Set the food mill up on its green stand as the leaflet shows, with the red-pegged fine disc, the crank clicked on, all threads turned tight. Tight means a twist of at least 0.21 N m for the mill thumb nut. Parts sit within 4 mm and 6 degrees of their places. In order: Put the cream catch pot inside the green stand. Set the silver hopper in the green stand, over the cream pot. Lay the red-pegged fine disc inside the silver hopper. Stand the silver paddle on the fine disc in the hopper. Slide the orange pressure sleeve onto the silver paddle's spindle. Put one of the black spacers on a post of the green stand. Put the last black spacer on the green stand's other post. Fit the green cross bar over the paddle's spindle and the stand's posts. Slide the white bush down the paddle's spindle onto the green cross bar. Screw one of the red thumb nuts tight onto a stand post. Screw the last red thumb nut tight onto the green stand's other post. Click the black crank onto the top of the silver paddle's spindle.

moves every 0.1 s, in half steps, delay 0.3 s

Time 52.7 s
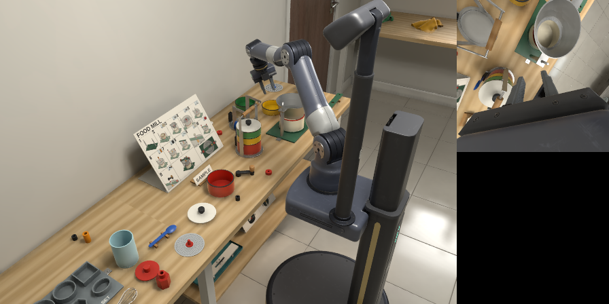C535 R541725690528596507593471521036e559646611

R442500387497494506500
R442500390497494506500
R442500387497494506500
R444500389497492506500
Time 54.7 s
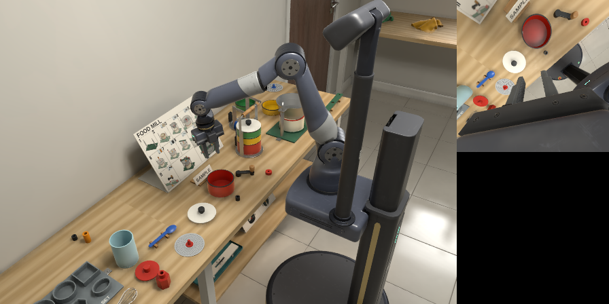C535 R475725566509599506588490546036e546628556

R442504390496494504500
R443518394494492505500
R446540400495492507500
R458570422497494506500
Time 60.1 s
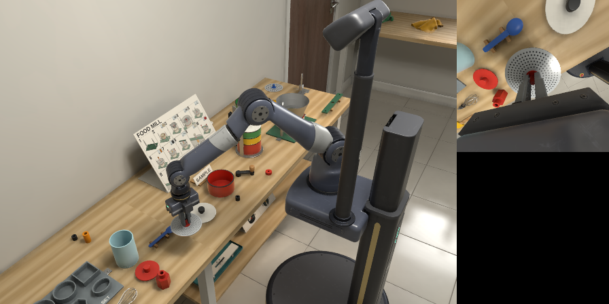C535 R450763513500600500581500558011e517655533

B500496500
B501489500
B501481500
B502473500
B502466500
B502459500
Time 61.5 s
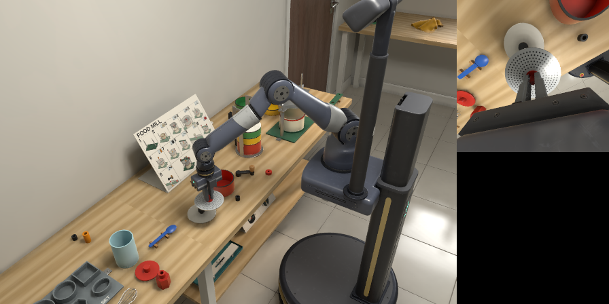C535 R472763548500600500581500558011e539655568

B504430500
B504429499
B504433499
B504434500
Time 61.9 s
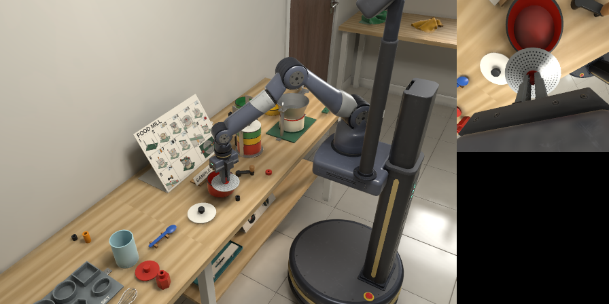C535 R486763571500600500581500558011e554655594

B504438500
B504443500
B503447500
B503452500
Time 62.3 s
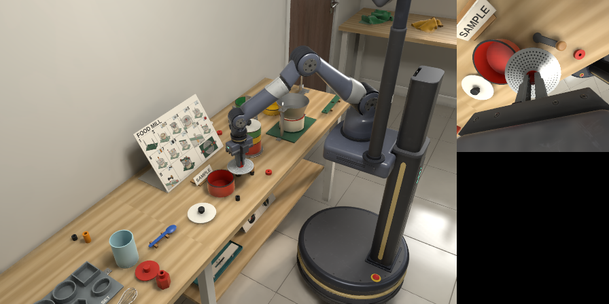C535 R504763600500600500581500558011e571655620

B502458500
B502465500
B502472500
B502480500
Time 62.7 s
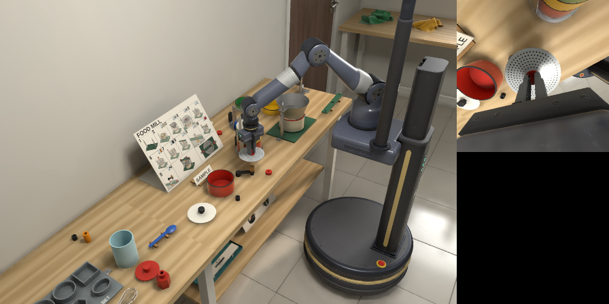C535 R516763620500600500581500558011e583655639

B501488500
hold
hold
hold
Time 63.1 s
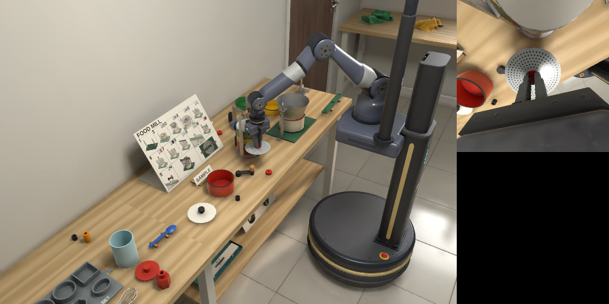C535 R522763630500600500581500558011e590655650

hold
hold
R501462501
R503426500
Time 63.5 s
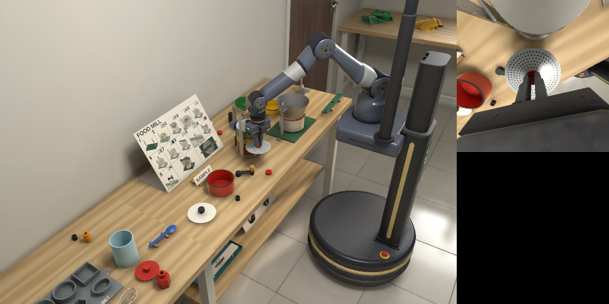C535 R523763632500600500581500558011e590655651

R504398502
R507392507
R516390523
R531404545500498500500
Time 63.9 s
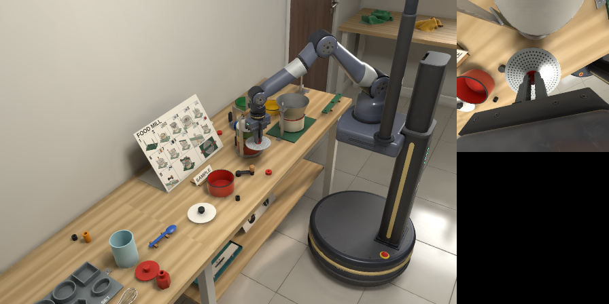C535 R523755632500600500581500558011e593651652

R546434570
R556462590
R561486599501498499500
R563496600
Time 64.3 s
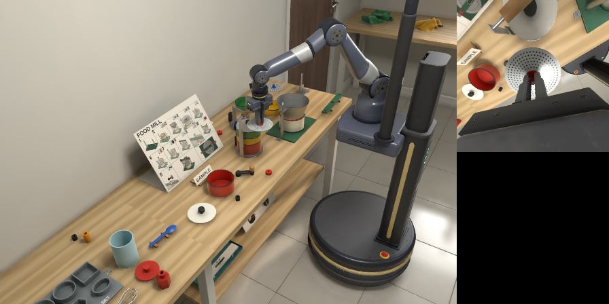C535 R526733637500600500581501559011e603640657

R564500599500498500500
R564500599500498500500
R564500601
R561500599501498499500
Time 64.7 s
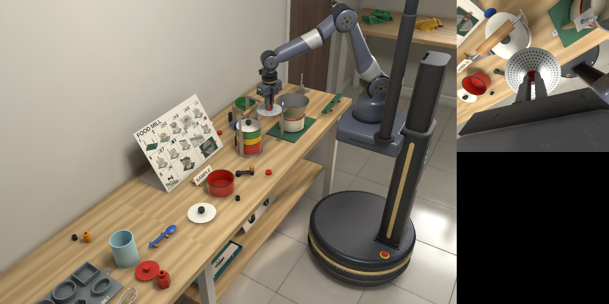C535 R537728655500600500580500560011e615631666

R561498599
R563498600500498500500
R563500600
R563504600501498499500
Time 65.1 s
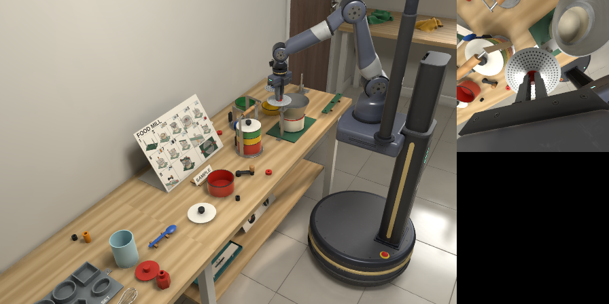C535 R552729679500600499579501561011e626626674

R557520591
R551542581501498499500
R532574552
R515596525
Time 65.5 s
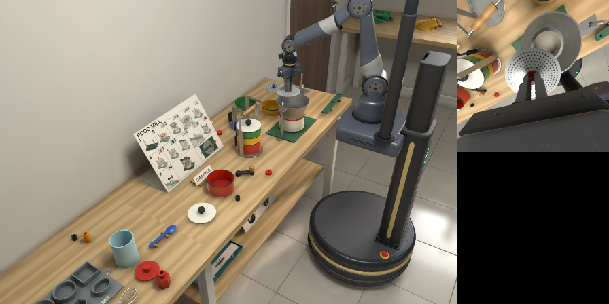C535 R566729701500600499578501562011e634623680

R504590507
R501568501
R501536499
R501510499
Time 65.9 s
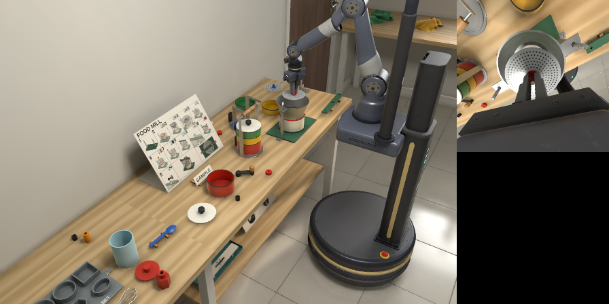C535 R573744714500600499578500563011e628626687

hold
hold
R497522500
R494546500
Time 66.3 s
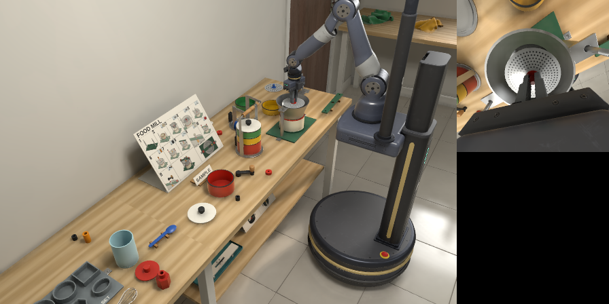C535 R573754714500600500578500563011e622629690

R494546500
R497530500
R501522499
R501520499
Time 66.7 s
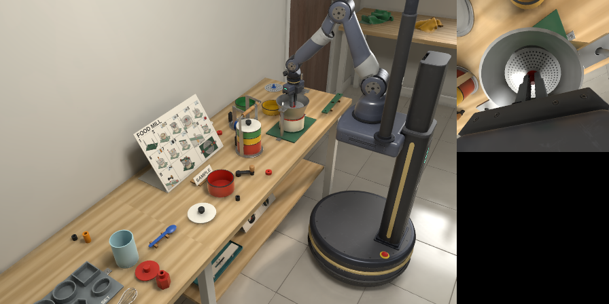C535 R572760714501600500578500563011e618632692

R503518500
R501514501
R503506500
hold
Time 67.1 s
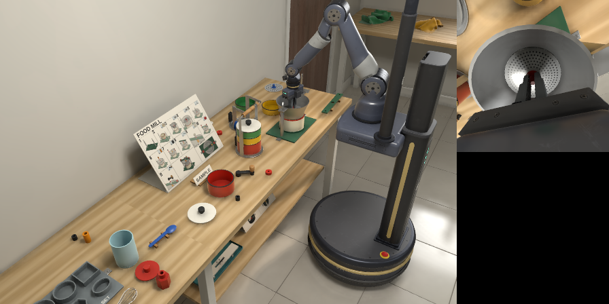C535 R572766713500600500578500563011e614635694

hold
R501500501
R501500501501500501518
hold
hold
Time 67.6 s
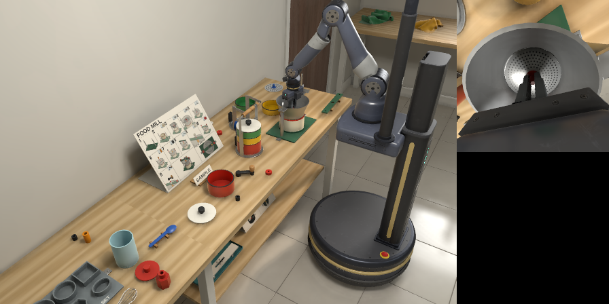C535 R572767713500600500578500563011e612636694

hold
R503492500
R503460500
R503422500
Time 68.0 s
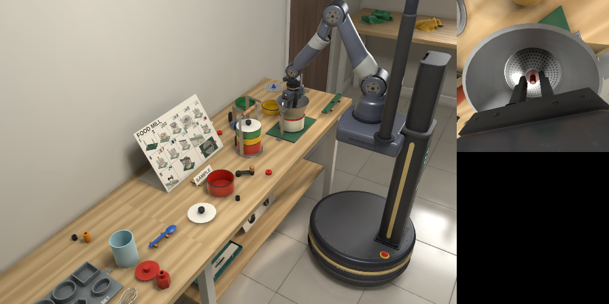C535 R572767714500600500578500563027e612636694

R503392500
R503380506499498499507
R509388530
R518406557
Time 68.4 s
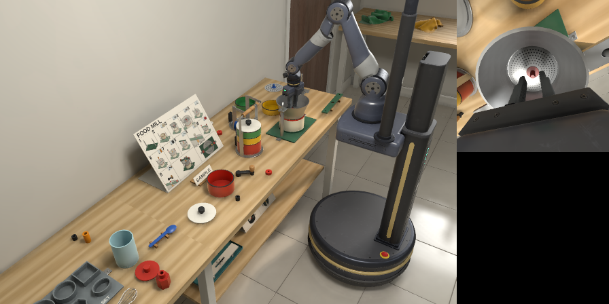C535 R572759714500600500578500563029e618631691

R526438590500498500500
R531476610
R534494622500498500500
R534500624
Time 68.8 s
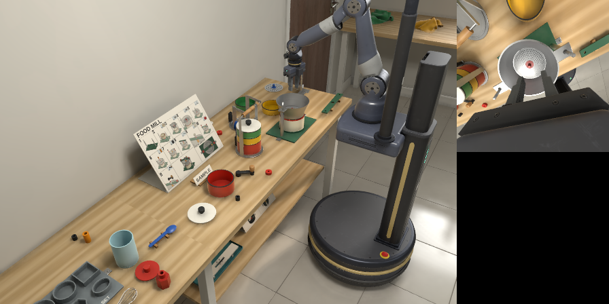C535 R574734720500600500577500563036e633624686

R534502622
R534502622501498499500
R534500624
R534500622501498499500
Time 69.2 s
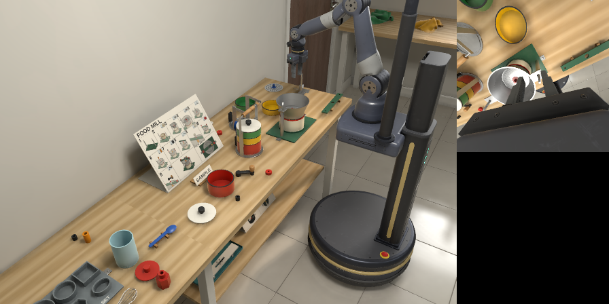C535 R581731746499600499576501565036e634626696

R534500619501496501500
R534500622
R534500624
R534502622501498499500
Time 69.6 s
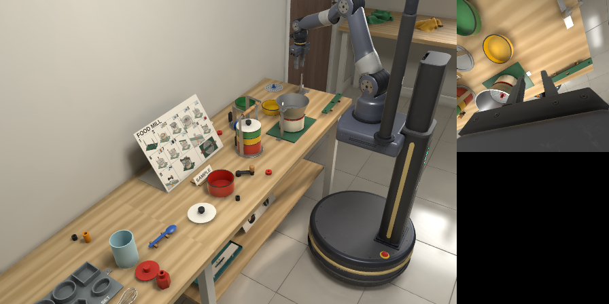C535 R588731772500600499575500566036e632633711

R534510622
R530526609
R520564574503498500500
R510598540
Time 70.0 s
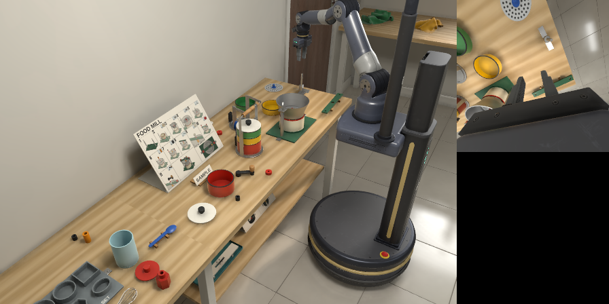C535 R596731799500600499574501567036e632644728

R504598516
R501576501
R500542497
R500512497
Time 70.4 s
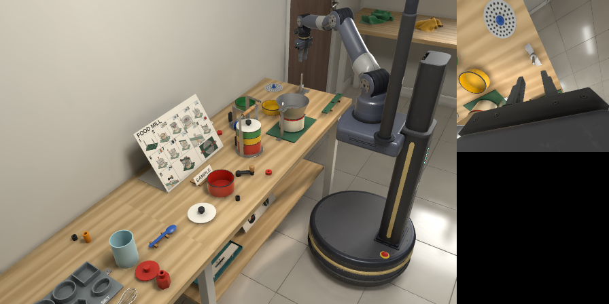C535 R601745817500600500573500568036e631660742

hold
hold
hold
hold
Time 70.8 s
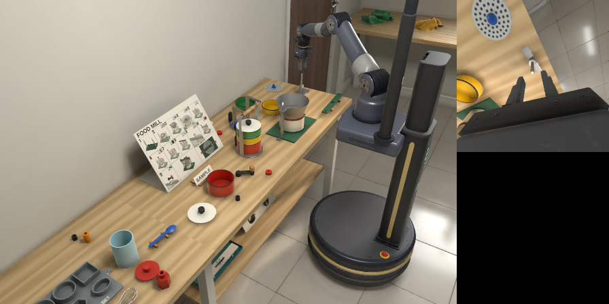C535 R601756817500600500573500568036e630664744

R500498497
R499498496
hold
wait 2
R503530497
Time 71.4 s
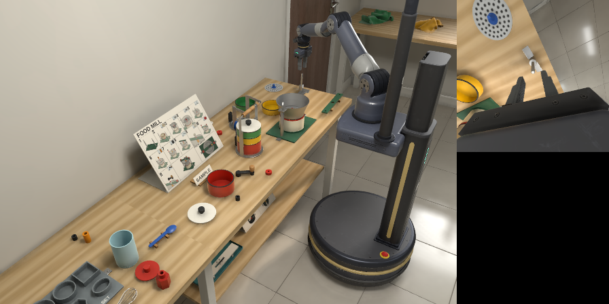C535 R600755817500600500573500568036e630663744

R504560496
R503572497
R501562499
R500552497
R500538497
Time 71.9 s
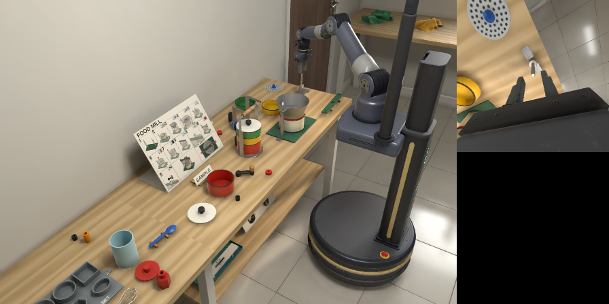C535 R601762817500600500573500568036e630666745

R501518499
R501504499
hold
hold
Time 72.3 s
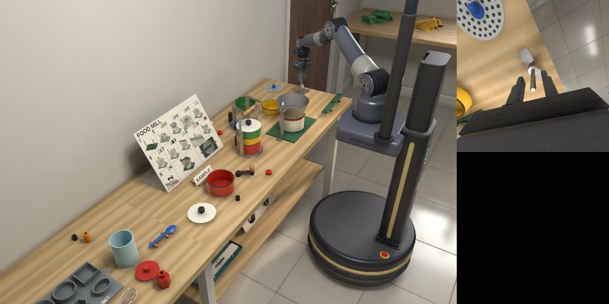C535 R601774817500600500573500568036e629672748

R501498499500500500464
hold
hold
hold
hold
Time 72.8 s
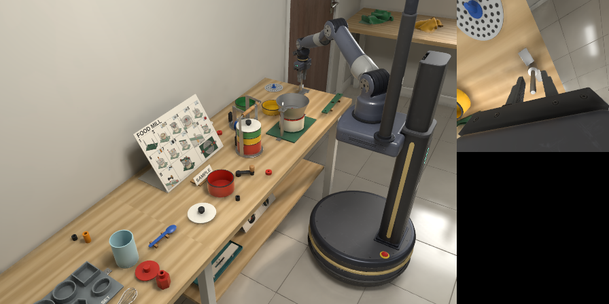C535 R601775817500600500573500568034e628673748

hold
hold
hold
R500494497
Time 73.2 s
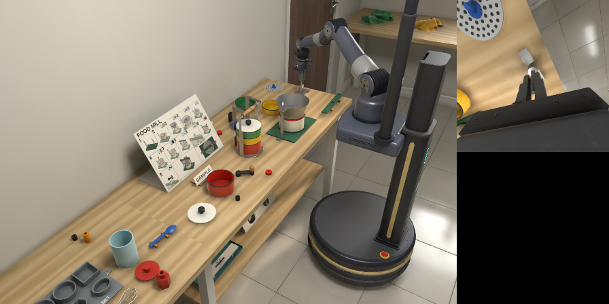C535 R601775817500600500573500568010e629673748

R500490497
R501470499500498500500
R501442499
R501412499500496500500
R501388499500496500500
R501376499500496500500
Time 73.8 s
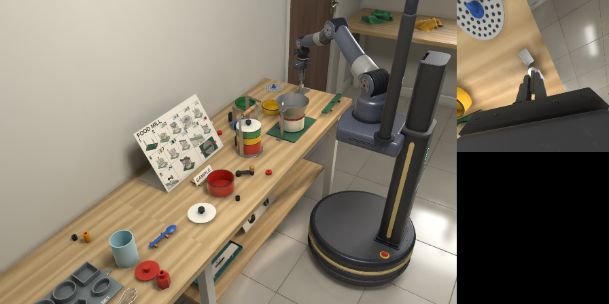C535 R601772817500600500573500568009e629671748

R501372499500494500500
R500378492500492500500
R496376484500490500500
R491386464500484500500
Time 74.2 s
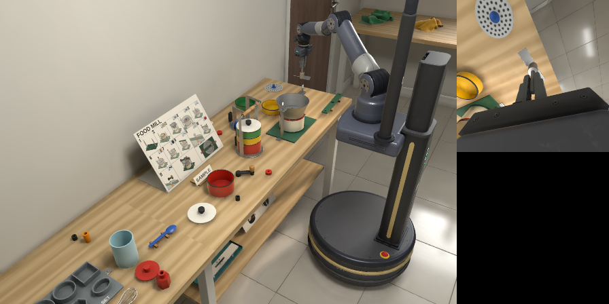C535 R601753817500600500571500570009e631661742

R487402439500474500500
R479424413500466500500
R471452393500460500500
R469476381500456500500
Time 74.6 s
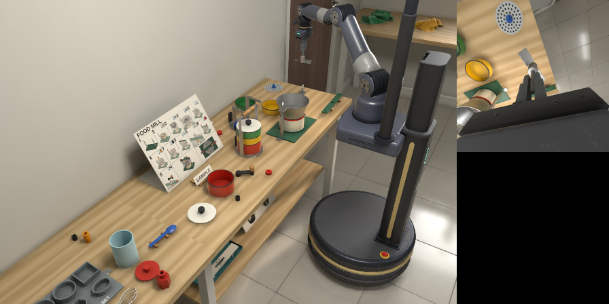C535 R600723813500600500565500576009e633651735

R471492377499454501500
R471498380499456501500
R469498379500456500500
R469498381499456499500
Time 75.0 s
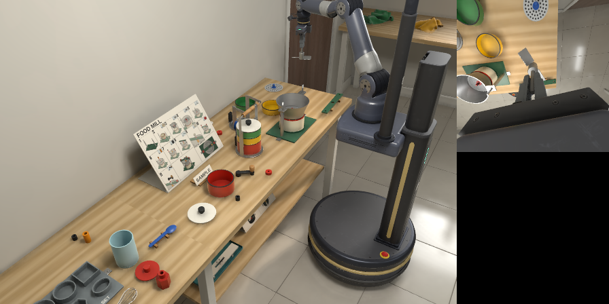C535 R594712795500600501544499590009e634636718

R469498381497456500500
R470500383499456501500
R469498379500456500500
R469498379500456500500
